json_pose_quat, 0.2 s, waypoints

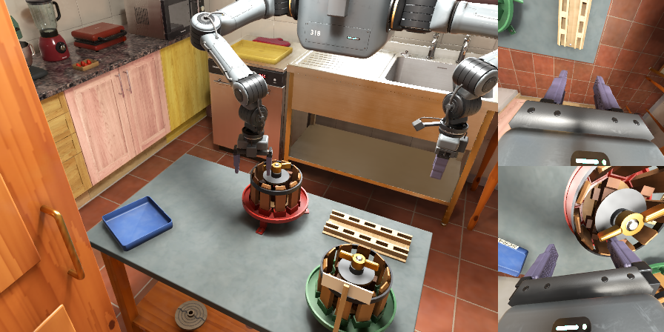R 478 -109 1009, 1 1 -100, -37 93 0, 94. L 327 423 1102, 0 0 -100, -100 -1 0, 51. Base. Camera 1364 364 1731, -72 -39 -58, -48 88 0
{"right": {"position": [0.478, -0.109, 1.009], "rotation": [0.003, -0.191, 0.982, 0.002], "gripper": 0.094}, "left": {"position": [0.327, 0.423, 1.102], "rotation": [0.002, 0.710, -0.704, 0.000], "gripper": 0.051}, "base": [0.000, 0.000, 0.000]}

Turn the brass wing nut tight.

{"right": {"position": [0.475, -0.115, 1.009], "rotation": [0.003, -0.192, 0.981, 0.002]}, "left": {"rotation": [0.003, 0.709, -0.705, 0.000]}}
